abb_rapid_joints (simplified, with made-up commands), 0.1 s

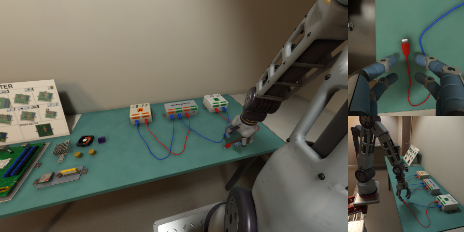R joints 33 8 144 -1 16 -44, 608 -198 67, 17 -12 -98, 97 21 15, 30, tips 18 -23 147, 18 23 147, -18 23 146, -18 -23 147. Torso joints 332. Base. Head -13 40. Camera 319 171 514, 75 -18 -64, -23 -97 0
MoveAbsJ [33.2,7.8,144.5,-0.6,15.6,-44.0], v10, fine, tool0;
g_MoveTo 29.8;
Set_thumb [18.5,-22.8,146.9];
Set_index [18.4,23.0,146.6];
Set_middle [-18.4,23.4,146.3];
Set_ring [-18.4,-23.3,146.6];
Set_torso [332.2];
Set_base [0.0,0.0,0.0];
Set_head [-13.2,40.0];

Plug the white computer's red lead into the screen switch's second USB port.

MoveAbsJ [33.0,10.2,143.0,-1.1,16.5,-44.6], v100, fine, tool0;
Set_thumb [18.5,-23.4,146.9];
Set_index [18.4,22.9,146.7];
Set_middle [-18.4,23.2,146.4];
Set_ring [-18.4,-23.8,146.6];
Set_base [0.0,0.1,0.0];
Set_head [-13.1,39.9];
